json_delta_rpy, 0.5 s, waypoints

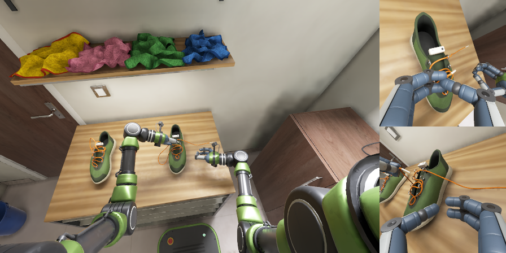R 520 -122 972, 65 58 -50, 41 -81 -42, 10, tips 0 -14 130, 12 13 131, -12 13 131. L 573 18 1027, 22 -51 -83, -43 -82 38, 0, tips 0 3 128, 12 -2 131, -12 -1 130. Base. Camera 107 -11 1785, 59 -9 -80, -15 -99 0

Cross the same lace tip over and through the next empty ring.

{"right": {"position": {"x": 0.0, "y": 0.2, "z": 0.0}, "thumb": {"thumb_x": 0.0, "thumb_y": -0.1, "thumb_z": -0.1}, "index": {"index_x": 0.0, "index_y": 0.1, "index_z": -0.1}, "middle": {"middle_x": 0.0, "middle_y": 0.4, "middle_z": 0.0}}, "left": {"position": {"x": -0.5, "y": 2.0, "z": -5.1}, "rotation": {"roll": 0.0, "pitch": 0.1, "yaw": 7.1}, "thumb": {"thumb_x": 0.0, "thumb_y": -9.8, "thumb_z": -6.8}, "index": {"index_x": 0.0, "index_y": 10.0, "index_z": -6.3}, "middle": {"middle_x": 0.0, "middle_y": 8.5, "middle_z": -5.9}}, "base": {"forward": -0.2, "left": 0.0, "turn_left": 0.0}}
